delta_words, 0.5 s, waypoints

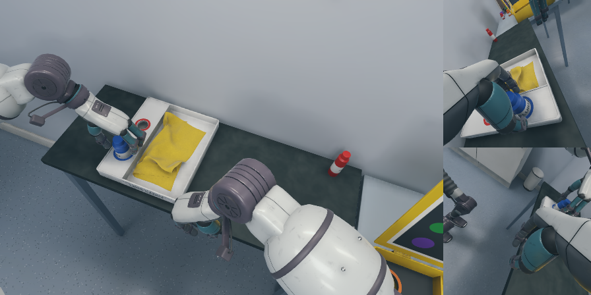R -14 683 211, 19 98 -8, -91 20 37, 21, tips 21 37 153, 30 79 155, 6 79 155. L -259 709 462, 1 100 -1, -99 1 13, 59, tips 21 -19 153, 30 -98 155, 5 -97 154. Base. Camera 777, 4 84 55, 100 -4 0

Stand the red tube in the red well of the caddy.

R open 1t500499499i500501500m500500500 L right 12 up 46 tipaway 1 close 4t501496500i500505500m500503500 B500500500
